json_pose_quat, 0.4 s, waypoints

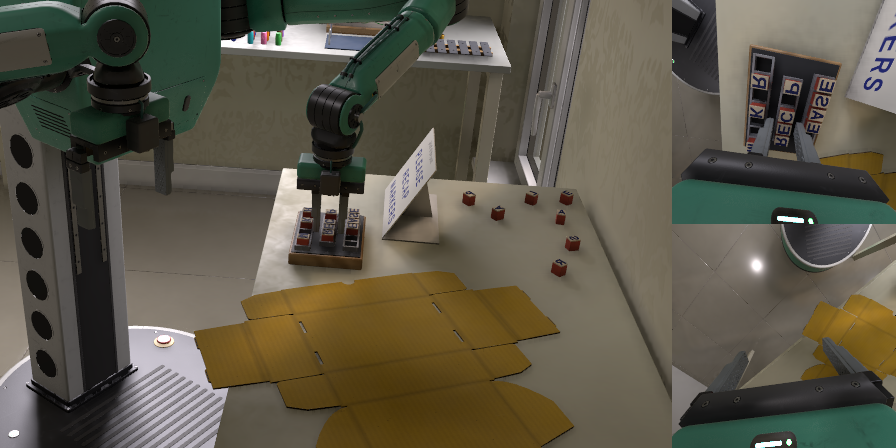R 459 -352 274, 0 0 -100, 0 100 0, 110. L 436 110 50, 0 2 -100, 85 53 0, 31. Base. Camera 1194 -988 754, -50 73 -47, 81 58 6
{"right": {"position": [0.459, -0.352, 0.274], "rotation": [0.001, 0.000, -1.000, -0.001], "gripper": 0.110}, "left": {"position": [0.436, 0.110, 0.050], "rotation": [0.006, -0.484, -0.875, -0.006], "gripper": 0.031}, "base": [0.000, 0.000, 0.000]}

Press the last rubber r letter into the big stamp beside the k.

{"left": {"position": [0.468, 0.128, 0.089], "rotation": [0.004, -0.541, -0.841, -0.005]}}
